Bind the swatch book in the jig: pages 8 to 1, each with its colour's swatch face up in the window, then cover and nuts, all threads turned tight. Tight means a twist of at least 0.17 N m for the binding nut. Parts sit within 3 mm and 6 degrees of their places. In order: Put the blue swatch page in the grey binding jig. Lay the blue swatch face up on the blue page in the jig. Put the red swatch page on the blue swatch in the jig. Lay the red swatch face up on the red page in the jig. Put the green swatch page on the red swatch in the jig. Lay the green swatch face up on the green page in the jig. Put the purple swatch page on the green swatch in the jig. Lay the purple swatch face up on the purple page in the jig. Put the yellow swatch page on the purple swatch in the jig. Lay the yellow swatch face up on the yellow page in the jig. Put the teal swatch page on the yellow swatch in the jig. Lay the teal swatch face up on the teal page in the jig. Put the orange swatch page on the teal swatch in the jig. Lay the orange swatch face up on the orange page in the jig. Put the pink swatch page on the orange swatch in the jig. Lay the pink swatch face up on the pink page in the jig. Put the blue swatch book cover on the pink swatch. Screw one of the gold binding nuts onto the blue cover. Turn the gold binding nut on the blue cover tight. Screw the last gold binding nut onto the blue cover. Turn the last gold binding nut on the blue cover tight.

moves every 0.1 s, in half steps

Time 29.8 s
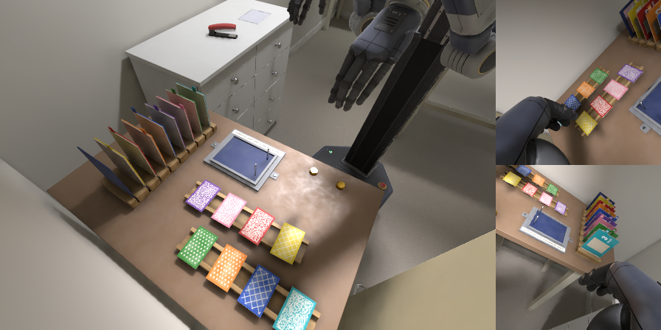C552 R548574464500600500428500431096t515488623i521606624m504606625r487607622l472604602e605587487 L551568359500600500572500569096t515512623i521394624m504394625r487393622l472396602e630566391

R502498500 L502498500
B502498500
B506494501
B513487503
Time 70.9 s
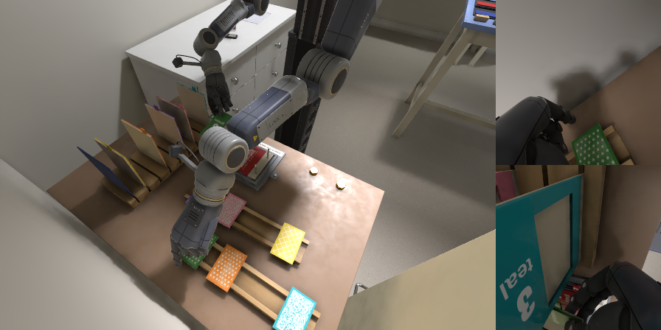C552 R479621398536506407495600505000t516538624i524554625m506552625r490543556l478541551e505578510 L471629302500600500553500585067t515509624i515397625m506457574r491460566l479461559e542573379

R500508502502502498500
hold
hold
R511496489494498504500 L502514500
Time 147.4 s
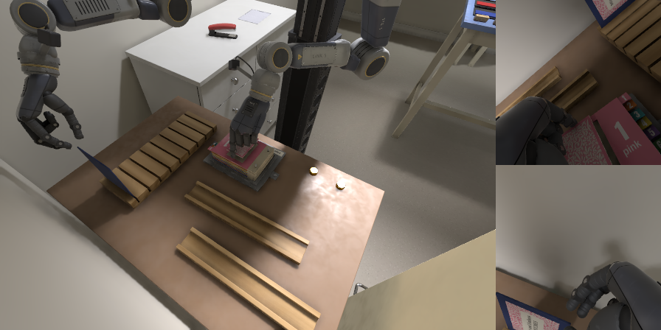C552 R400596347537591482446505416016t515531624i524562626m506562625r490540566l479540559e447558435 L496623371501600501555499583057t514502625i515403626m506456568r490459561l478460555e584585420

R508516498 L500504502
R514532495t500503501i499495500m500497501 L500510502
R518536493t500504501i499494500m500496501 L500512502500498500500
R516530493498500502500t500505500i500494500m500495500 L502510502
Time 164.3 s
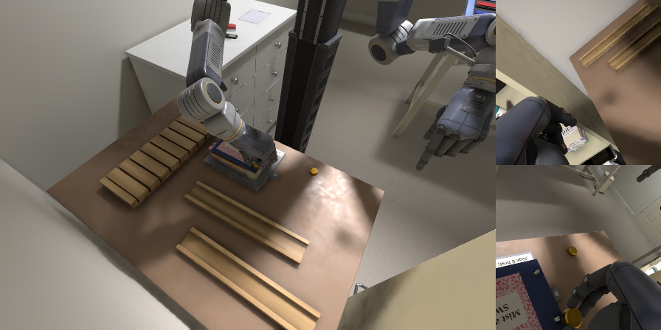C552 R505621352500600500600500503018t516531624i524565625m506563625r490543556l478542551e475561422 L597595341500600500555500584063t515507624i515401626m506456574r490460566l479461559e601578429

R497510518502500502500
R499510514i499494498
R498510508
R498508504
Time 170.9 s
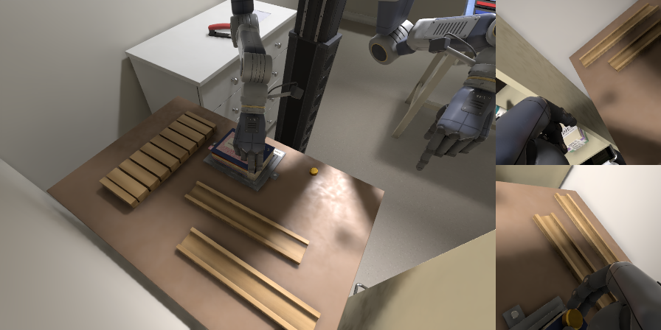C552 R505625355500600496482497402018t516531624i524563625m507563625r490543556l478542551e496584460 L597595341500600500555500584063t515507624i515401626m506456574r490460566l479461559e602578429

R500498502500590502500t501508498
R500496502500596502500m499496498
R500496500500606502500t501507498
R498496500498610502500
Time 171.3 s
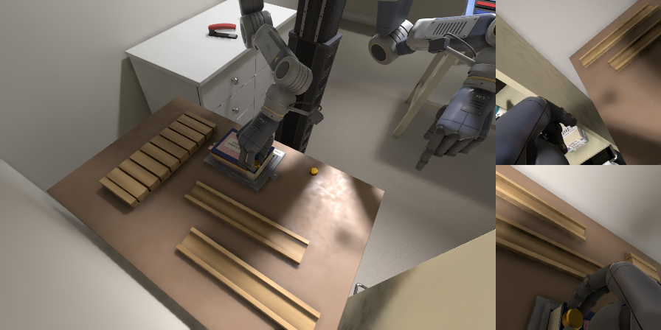C552 R505625355497600498420497440018t516530624i524563625m506564625r490543556l478542551e505580450 L597595341500600500555500584063t515507624i515401626m506456574r490460566l479461559e601578429

R498496500498604502500t501509498m500496499
R498496502500594500500t501508498
R498494502500560500500t501503500i500499500m500499500
R498496502500518500500t500499500i500501500m500501500
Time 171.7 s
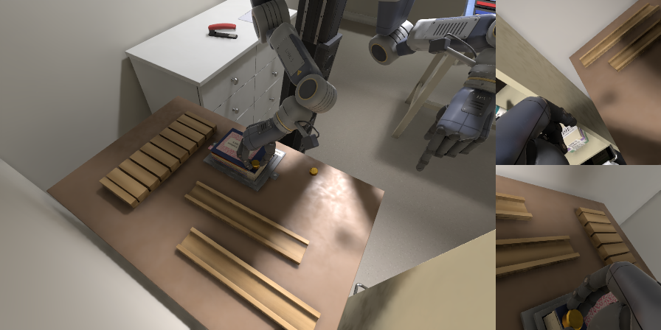C552 R505625354496600500400496492019t515530625i524563625m506564625r490543556l478542551e514567433 L597595341500600500555500584063t515507624i515401626m506456574r490460566l479461559e601578429

R498498504500470500500t500498500i500502500m500502500
R498498504500430500500t501498500i500504500m500503500
R500498506500406500500t500498500e461568590
R500500504498392500500
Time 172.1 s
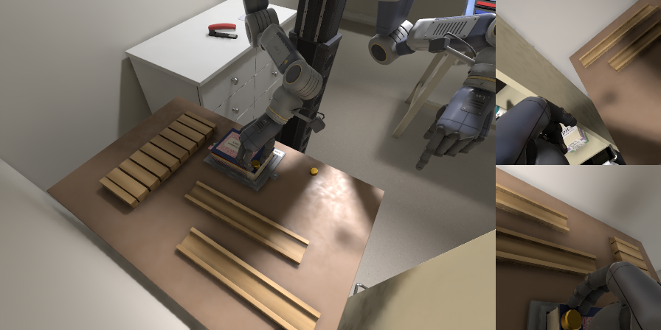C552 R505624355497600498419496441025t516527625i524567625m506567625r490543556l478542551e509576446 L597595342500600500555500584063t515507624i515401626m506456574r490460566l479461559e601578429

R498500504498388500500r500498502l500499502
R498498502498392500500i500501500m500501500r500499504l500499503e433530558
R498498500500398498500r500497504l501497504e428518534
R500500502500402498500r500499505l501499505e431510514
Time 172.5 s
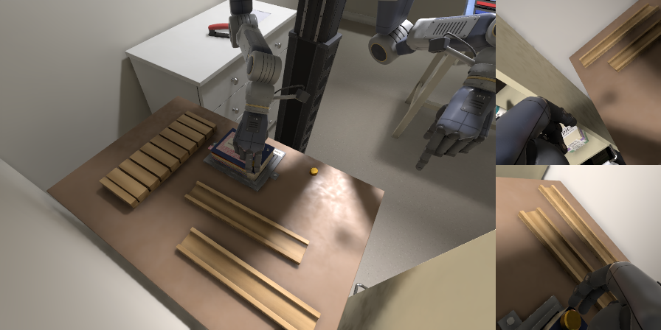C552 R505624354499600496486496401027t516526625i524568625m506568625r490541560l478539554e495584458 L597595341500600500555500584063t515507624i515401626m506456574r490460566l479461559e601578429

R500500502498404498500r500500504e436502498
R500500502498406498500r500500504l500500503e443494479
R498500502500408498500r500500502
R496500502502408498500r500500502l500500502
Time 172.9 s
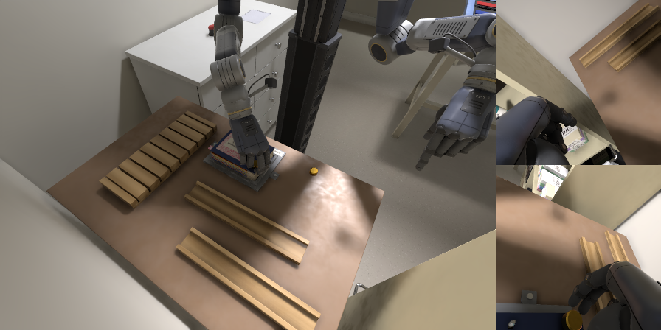C552 R505625354502600496554496416027t515526625i524568625m506568625r490541564l478539558e483583455 L597595341500600500555500584063t515507624i515401626m506456574r490460566l479461559e601578429

R498498502500402498500r500500502
R498498502500394498500t500505499i500497500m500497500l501500501
R496498502500398498500t500507499i500495500m500495500
R496496502500408498500t499503500
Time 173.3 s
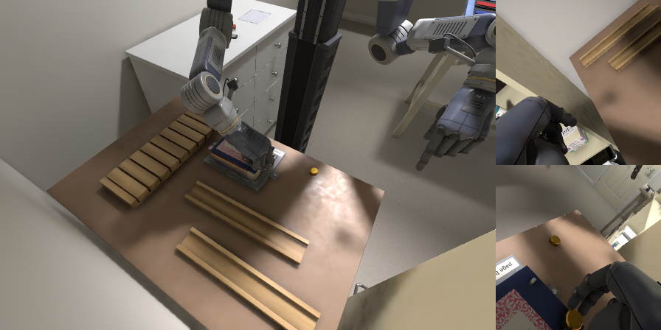C552 R505625354504600499597496476020t516529624i524565625m506564625r490540566l479539559e476573436 L597595341500600500555500584063t515507624i515401626m506456574r490460566l479461559e601578429

R500496502500424500500t499499500i500495500m500495500
R500496502500458500500t499501500i500499500m501500500
Rt500507498i500498499m500499499r500500499l500500499
R498498504500498500500t501512497i499497499m500498499r500500497l500500497
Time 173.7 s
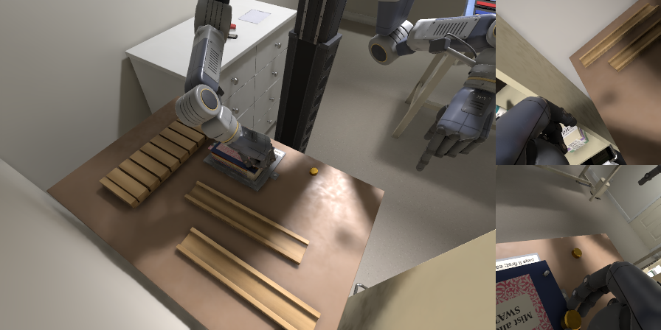C552 R505625354504600500600496503019t515529624i524563625m506563625r490540566l479539559e476564425 L597595341500600500555500584063t515507624i515401626m506456574r490460566l479461559e601578429

Rt501513496i499496498m500496498l501500497
Ri499495499m500495498r500500497
R500498502500512500500t502511497i499494498m500494498r500500497l501501498
R500498502500544500500l500500498
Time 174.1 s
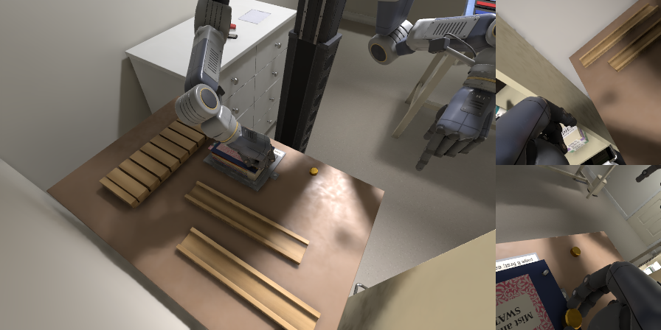C552 R505625354504600500600496496017t515531624i524563625m506563625r490540562l479540556e476564426 L597595341500600500555500584063t515507624i515401626m506456574r490460566l479461559e601578429

R500496504500574500500r500500497l500500498
R500496506500590500500l500500498
R500498506500602500500r500501497l500501498
R502496504500606500500e542550592
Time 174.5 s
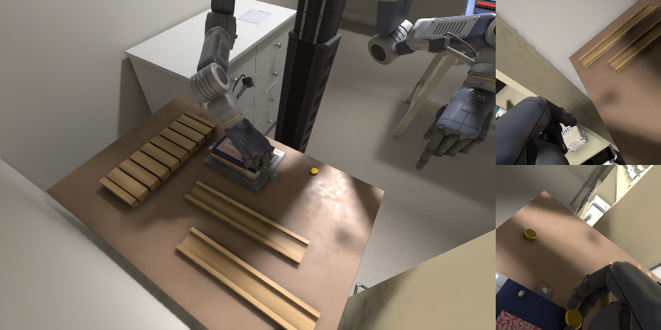C552 R505625355503600498573496432017t515531624i524563625m506563625r490541559l479540553e478579445 L597595341500600500555500584063t515507624i515401626m506456574r490460566l479461559e601578429

R502496502498602500500e561536575
R502496500498598500500r500501498l500501498e568522558
R500496500500594500500e562510538
R500496500500590502500e557502521
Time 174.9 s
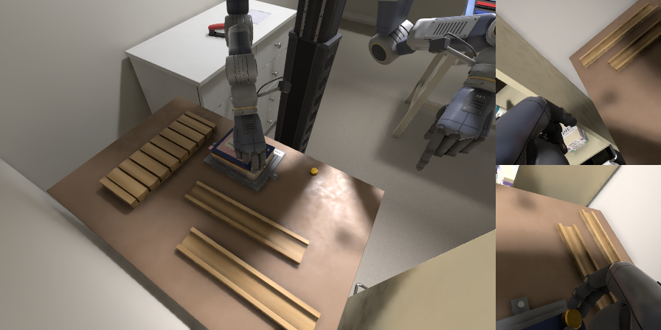C552 R505625355502600496509496400018t515531624i524563625m506562625r490542557l478541551e491584459 L597595341500600500555500584063t515507624i515401626m506456574r490460566l479461559e602578429

R500498502500588502500r499501499l500501500
R502498502500588502500e541492488
R502496500500590502500
R502496500500598502500
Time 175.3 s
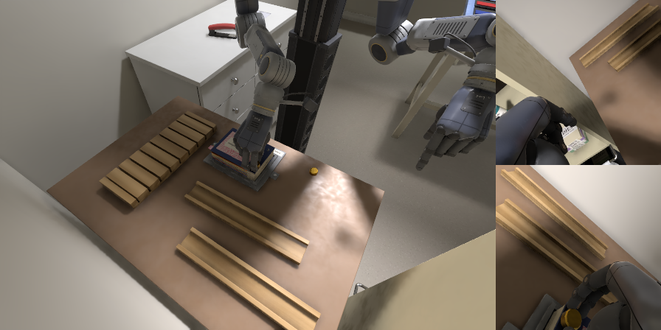C552 R505625355498600497444496417017t516530624i524563625m506562625r490543556l478542551e501583457 L597595341500600500555500584063t515507624i515401626m506456574r490460566l479461559e601578429

R502498500500610500500
R500496500500610500500
R500496500500602502500
R500496500500582502500t502508498i499497499m500498499
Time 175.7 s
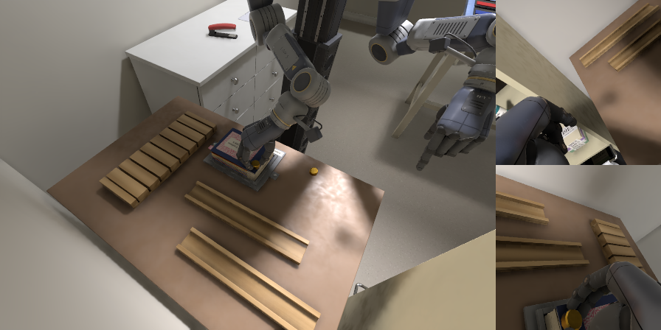C552 R505625355496600499402496480017t515530624i524562625m506562625r489543556l478542551e512572439 L597595341500600500555500584063t515507624i515401626m506456574r490460566l479461559e601578429

R500494502500544500500t501502500i500499500m500499500
R498494502502500500500t501499500i500501500m500501500
R498496502502454500500t501498500i500503500m500502500
R500498504500420500500t501498500i500504500m500504500
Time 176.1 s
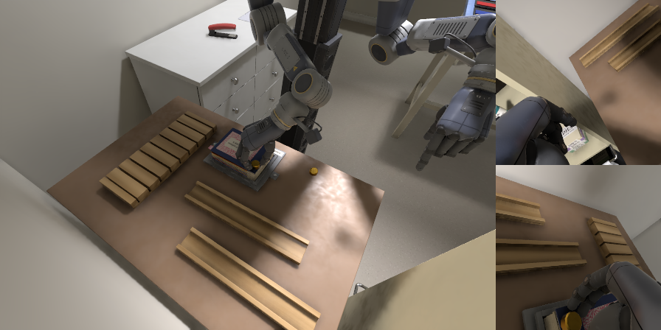C552 R505624354496600499405496469023t515526625i524564625m506564625r489543556l478542551e513571438 L597595341500600500555500584063t515507624i515401626m506456574r490460566l479461559e601578429

R500500506500400500500
R500500504500388498500t500499499
R500500502500388498500i500501500m500502500r500498502l500499501
R498498502498394500500m500502500r500498506l501498505e437526548
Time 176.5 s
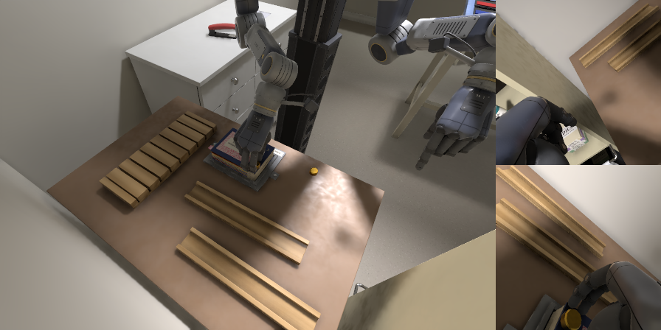C552 R505625355498600497458496409027t515525624i524567625m506567625r490541557l478541552e501582456 L597595342500600500555500584063t515507624i515401626m506456574r490460566l479461559e601578429

R498498502498400500500i500501500r500500505l500499503e431516526
R500500502500404498500t500500501r500500503l501499505e434506506
R500500502500406498500r500500502l501499504e437498488
R498498502500408498500r500500502
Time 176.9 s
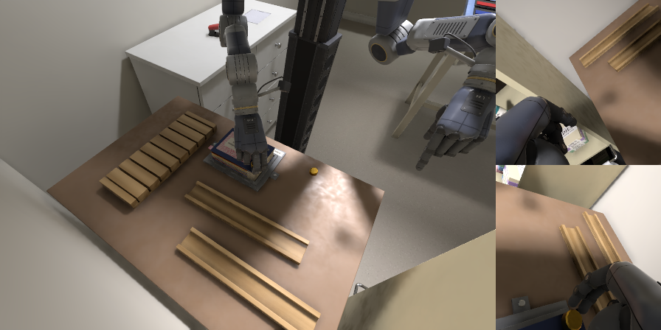C552 R505625355500600496529496404028t515525625i524568625m506568625r490541562l479539558e487584458 L597595341500600500555500584063t515507624i515401626m506456574r490460566l479461559e601578429

R498500502500410498500r500500502l500500502
R498500500500406498500r500500502l500500501
R498498500500396498500r500500502
R498498500500394498500t500506500i500497501m500495500r500499502
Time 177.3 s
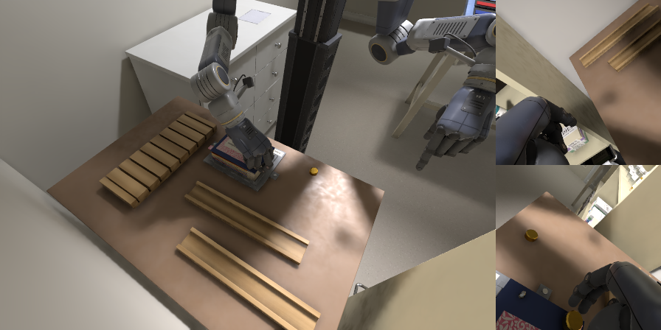C552 R505625354503600497586496449028t515525625i524568625m506568625r490541565l478539559e479579445 L597595341500600500555500584063t515507624i515401626m506456574r490460566l479461559e602578429

R496498500500402498500
R496496502502410500500t499506500i500495500m500495500
R498496504502436500500t498500500i500493500m500495500
R500496504500472498500i500496500m500500499
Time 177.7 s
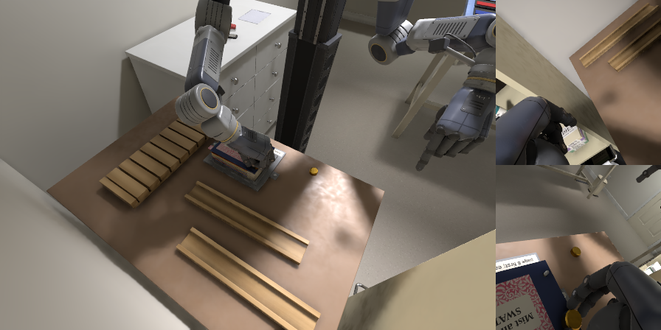C552 R505625354504600500600496503020t515528625i524563626m506563626r490540566l478539559e476565426 L597595341500600500555500584063t515507624i515401626m506456574r490460566l479461559e601578429

Rt500507498i499497499m500498499
Rt501513496i499498498m500498498r500500497l501500498
Rm500497499
Rt501510498i499496499m500496499r500500497l501500497
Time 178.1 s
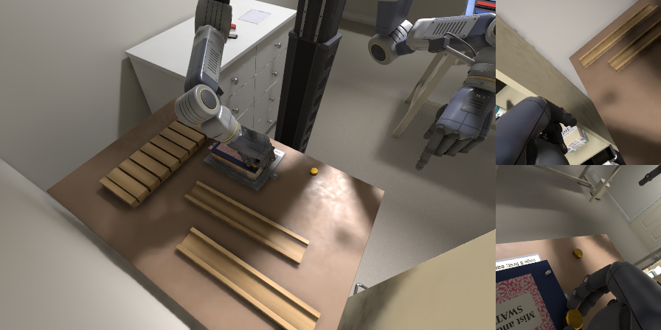C552 R505625355505600500600495503018t516531624i524564625m506564625r490540563l479539557e476564425 L596595341500600500555500584063t515507624i515401626m506456574r490460566l479461559e601578429

R500496500m500494498r500500497
R500496502500510500500l501500498
R500498502500544502500r500500497l500500498
R498498504500574502500
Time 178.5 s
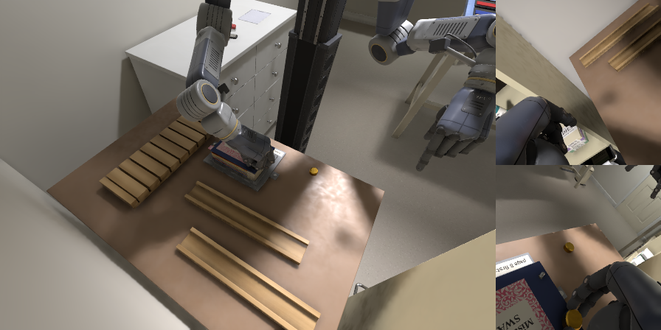C552 R505625354504600500598496481018t515530625i524563626m506563625r490540560l479539555e476568430 L597595341500600500555500584063t515507624i515401626m506456574r490460566l479461559e601578429

R498498504500590500500m500496499r500501497l500500498
R500498504500602500500
R502496504498606500500
R502496502498602498500t502510497i499495498m499494498r500501498l500501499e555536577
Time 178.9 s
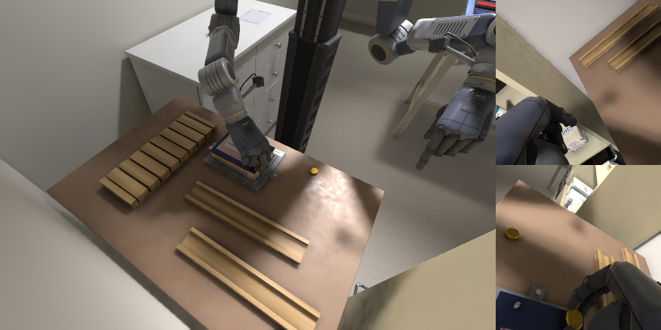C552 R505625355503600497558496419018t515531625i524563626m506564626r490540558l479539553e481581450 L597595341500600500555500584063t515507624i515401626m506456574r490460566l479461559e601578429

R502496502500598498500t502511497i499494498m499493497e570522558
R500496502500594500500t503513496r500501499l500501499e565510540
R500496502500590502500r500501499l500501499e557502523
R500498502500588502500t501512496i499493498
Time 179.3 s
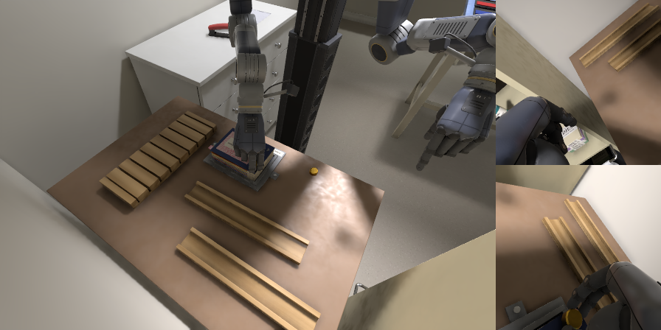C552 R505625355500600496492496400017t517531625i524563625m505563625r490542557l478541552e494584460 L597595341500600500555500584063t515507624i515401626m506456574r490460566l479461559e601578429

R502498502500588500500r500501499l500501499
R500496502500590500500e542486467
R500496502500600502500
R500496502500610502500t501509498i499495499m501496499r499501500
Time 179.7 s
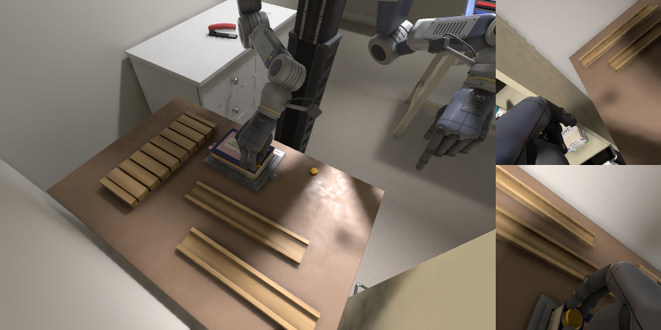C552 R505625355498600497428496430017t516531624i524563625m506563625r490542556l478542551e503581454 L597595341500600500555500584063t515507624i515401626m506456574r490460566l479461559e601578429

R500496500500610502500
R498496500500602500500
R498496502500582500500t500506499i499497499m500497499
R498496502500544500500t500502500i500499500m500499500
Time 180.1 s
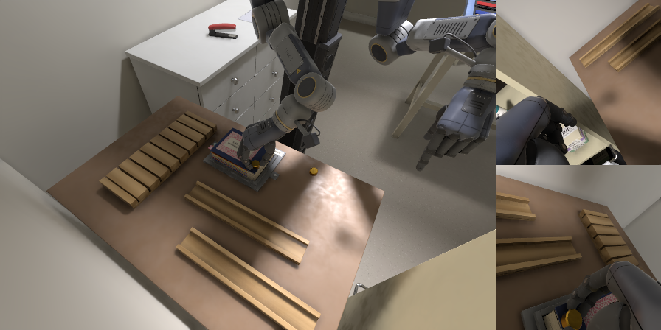C552 R505625354496600500401496491018t516530625i524563626m506563626r489543556l478542551e514568435 L597595341500600500555500584063t515507624i515401626m506456574r490460566l479461559e601578429

R498496502500500500500t500499500i500501500m500501500
R498498504500452500500t501498500i500503500m500502500
R498498506498418500500t501498499i500505500m500504499
R500500506498400500500t501497499i500505500m499504499
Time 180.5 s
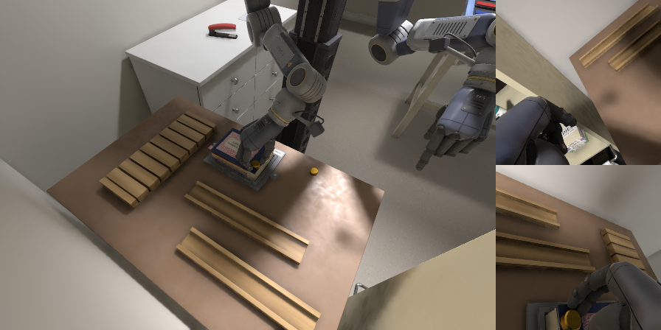C552 R505624355496600498413496451025t516527625i524567626m506566625r489543556l478542551e510575443 L597595341500600500555500584063t515507624i515401626m506456574r490460566l479461559e601578429

R500500504500390500500
R498498502500388500500t500498500m500501500r500500502l500499501
R498498500498394500500t499500500r501498506l501498505e435526550
R498498500498400498500r500499504l501499504e431516526
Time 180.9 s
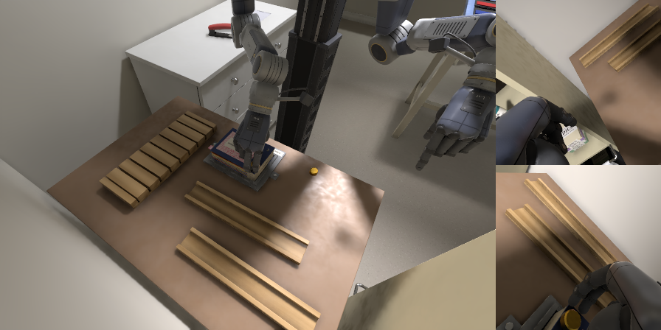C552 R505624355498600496476496403029t516525624i524569626m506568625r490542560l478540554e497584458 L597595341500600500555500584063t515507624i515401626m506456574r490460566l479461559e601578429

R500500502500404498500r500498506l501498504e434506508
R500500502500406498500t499500500i500499500r500499505l501498503e437498490
R498500502500408498500r500498503l501499503
R496500502500408498500r500500502e457484458
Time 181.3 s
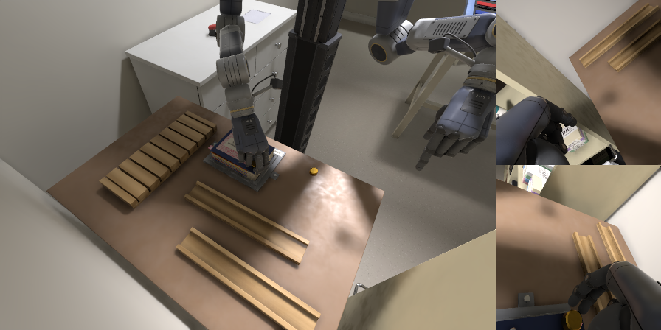C552 R505625355501600496545496411028t515525624i524568626m506568625r490540565l479538558e485584456 L597595341500600500555500584063t515507624i515401626m506456574r490460566l479461559e602578429

R498500502500404498500l500500501
R496500502500398500500l500500501
R496498500500396498500t500505500i500494500m500496500r500500501l500500501
R496496500502402498500
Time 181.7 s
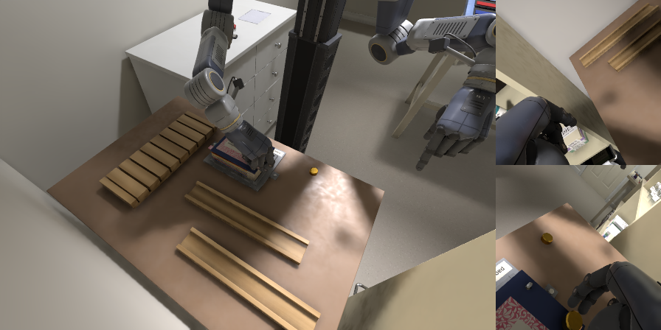C552 R505625354504600498594496466024t515527624i524565626m506566625r490540566l479539559e476576440 L597595341500600500555500584063t515507624i515401626m506456574r490460566l479461559e601578429

R496496502500410498500t500505500i500494500m500495500
R498496502500436498500t500499500i500493500m500495500
R500496504500472500500i499498499m500498500
Rt500505498i499496498m500500499r500500499
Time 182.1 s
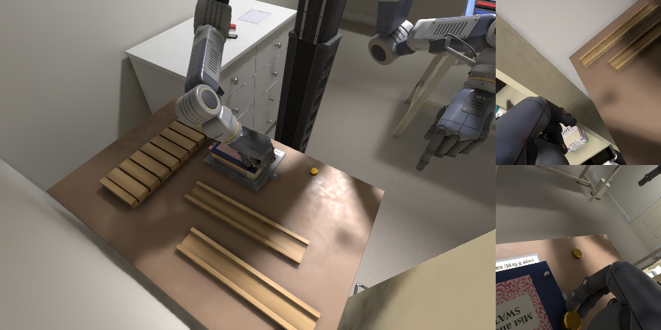C552 R505624354504600500600496503021t515526625i524562626m506562625r490540566l479539559e475564425 L597595341500600500555500584063t515507624i515401626m506456574r490460566l479461559e601578429

R496498504500500500500t500512497i499495498m500499499r500500497l500501498
Rt501515496i499494498m500497498l501500497
Rt501512497m500495498r500500497l501501497
Ri498493498r500500497l501501497
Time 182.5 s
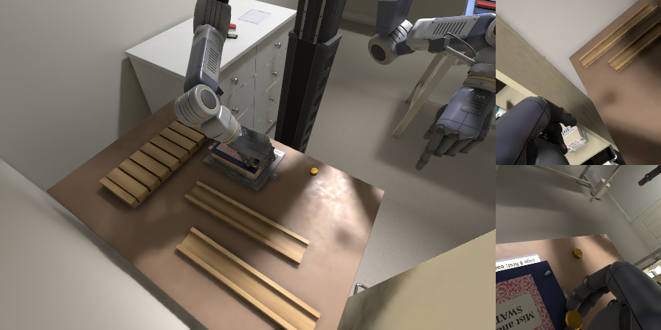C552 R505625355505600500600495503018t515530624i524562626m506563625r490540563l479539556e475563425 L596595341500600500555500584063t515507624i515401626m506456574r490460566l479461559e601578429

Rr500500497
R500498504500508500500r500500497l500500498
R500500502500540500500r500500497l500500498
R500500502500572500500
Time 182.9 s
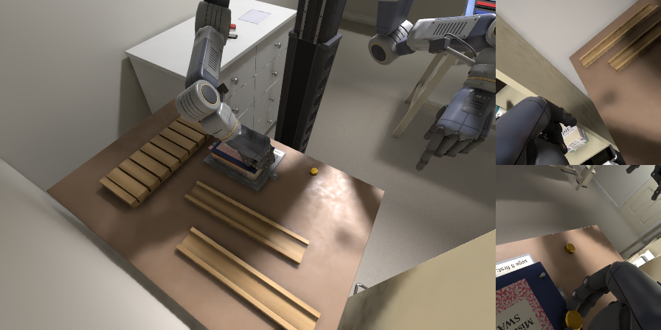C552 R505625354504600500598496483018t515530624i524562626m506563625r490540559l479540553e475567429 L597595341500600500555500584063t515507624i515401626m506456574r490460566l479461559e601578429

R500498504498590500500t502511498i499493498r500501497l500501498
R500498504500602502500
R502498502500606500500e541550590
R502498502498602498500e561536577
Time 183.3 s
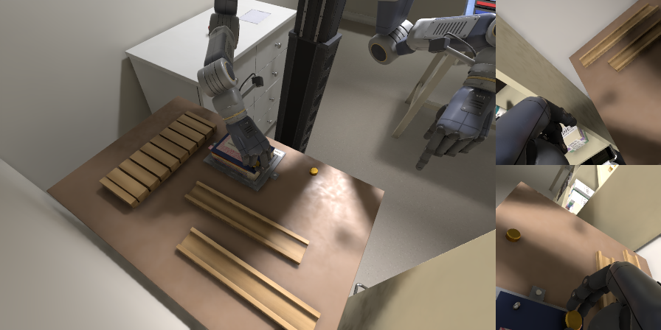C552 R505625355503600497560496420018t515529625i524562626m506563625r490541557l478541552e480581450 L597595341500600500555500584063t515507624i515401626m506456574r490460566l479461559e601578429

R500498502500598500500t502511497r500501499l500501499e568524560
R500498502500594500500e565512540
R500498502500590500500e560504524
R498500502500588502500r499501499
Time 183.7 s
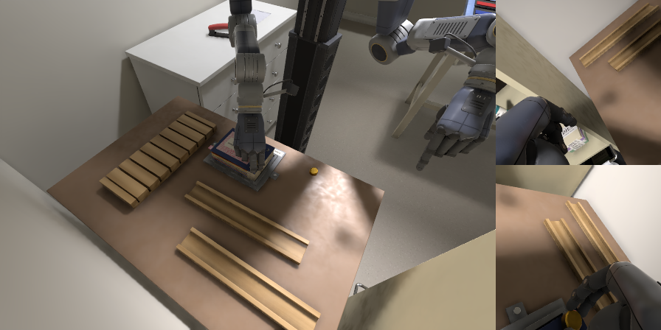C552 R505624355501600496494496400018t515530624i524562626m506563625r490542556l478542551e494584460 L597595341500600500555500584063t515507624i515401626m506456574r490460566l479461559e601578429

R498500502500588502500
R498498502500590500500e542486471
R498500502500598500500
R500500502500610502500
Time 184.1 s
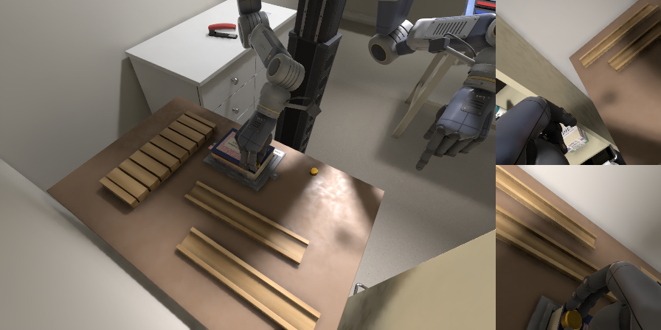C552 R505625354498600497430496429018t515530624i524562626m506563625r490543556l478542551e503581454 L597595341500600500555500584063t515507624i515401626m506456574r490460566l479461559e601578429

R498498502500610502500
R498498502500602500500
R498498502500586500500t502508498i499495499m500497499
R498496504500548500500t500502500i500499500m500499500
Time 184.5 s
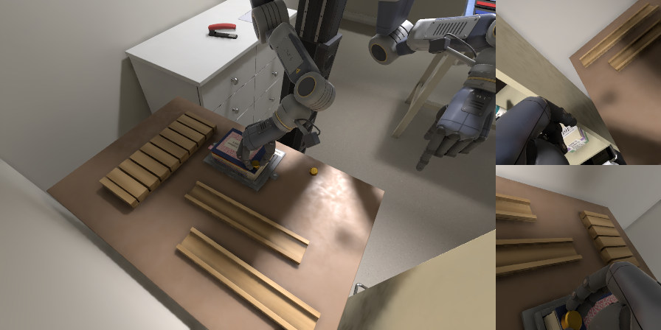C552 R505624354496600499401496490018t515529625i524562626m506563625r490543556l478542551e514568435 L597595341500600500555500584063t515507624i515401626m506456574r490460566l479461559e601578429

R498498504500504500500t500499500i500501500m500501500
R498500504500456500500t500498500i500503500m500502500
R500500504500422500500t500498500i500504500m500504500
R500500506500402500500t500497500i500504500m500504500
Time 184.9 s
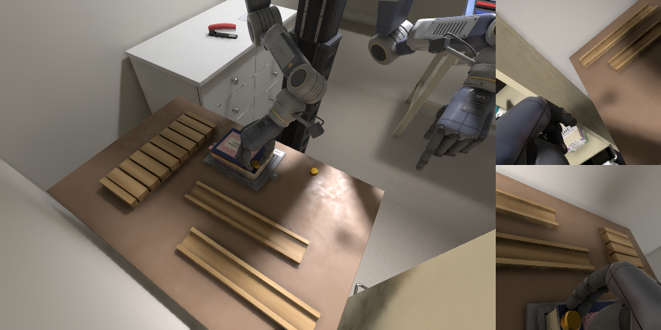C552 R505625355496600498412496453024t515526625i524565626m506566625r490543556l478542551e511574442 L597595341500600500555500584063t515507624i515401626m506456574r490460566l479461559e601578429

R498498504500390500500m500502500
R498498502498388500500t500499500i500503500m500501500r500500503l500498504
R498498500498394500500r500499503l500499503e435528552
R498498500498398500500m500501500r500498507l501498506e430516528
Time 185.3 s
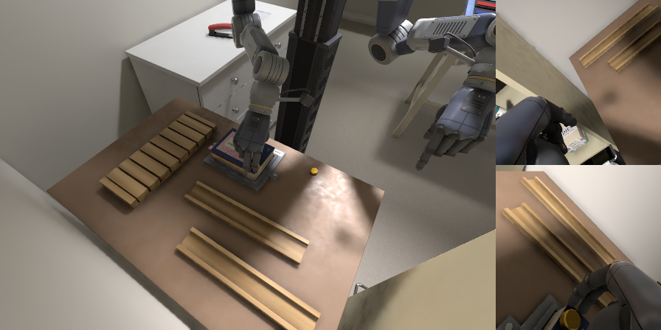C552 R505624355498600496474496404029t515525625i524568626m506568625r490542559l478540554e497583458 L597595341500600500555500584063t515507624i515401626m506456574r490460566l479461559e601578429

R500500502500402498500i499500499r500499504l501500503e432508508
R500500502500406498500r500500504l500500503e437500490
R498498502500408498500r500500502l500500502
R496498502500410498500r500500502e457484458
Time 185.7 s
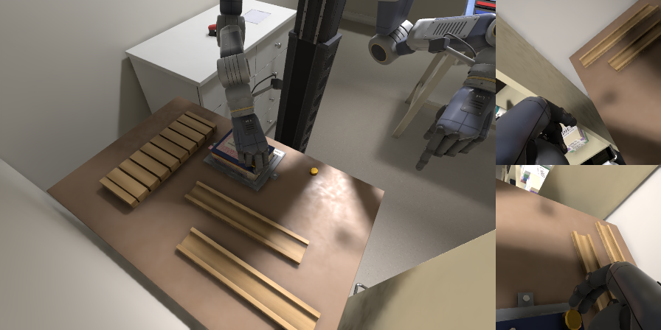C552 R505624355501600496543496410029t515525625i523568625m506568625r490541564l478540558e485584456 L597595341500600500555500584063t515507624i515401626m506456574r490460566l479461559e602578429

R498500502500406498500r500500502
R496500500500398498500l501500501
R496498500500394498500t500507499i500497500m500496500r500499502l501499501
R496498500500402498500
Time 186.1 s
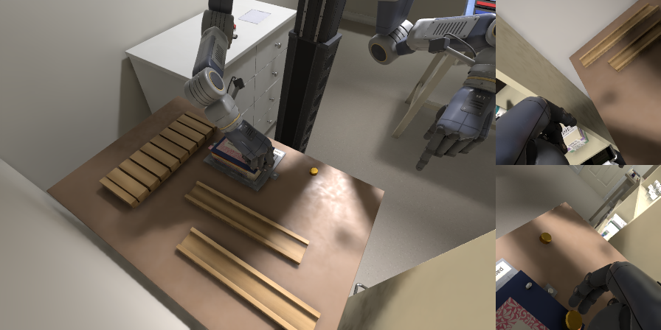C552 R505625354504600498593496465024t515528624i523567625m506566625r490540566l479539559e476576440 L597595341500600500555500584063t515507624i515401626m506456574r490460566l479461559e602578429

R498498502500410500500t500506500i500496501m500496501
R500496502500432500500t500499500i500496500m500496500
R500494502500468498500i500495500m499500500
Rt499502499i500499499m500499499
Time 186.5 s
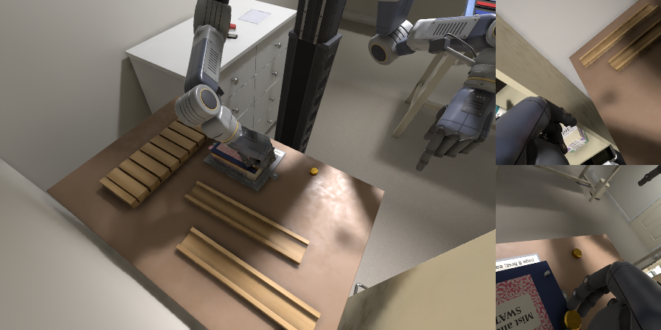C552 R505624354505600500600495503021t515527625i524563626m506564625r490540566l479539559e475564425 L597595341500600500555500584063t515507624i515401626m506456574r490460566l479461559e601578429

R498498504500500500500t500508498i500498499m500498499r500500499
Rt501512498i500497499m500496499r500500497l501500498
Rt501509498l501500497
Rt501509498i499496499m500495498r500500497
Rr500500497l501500497
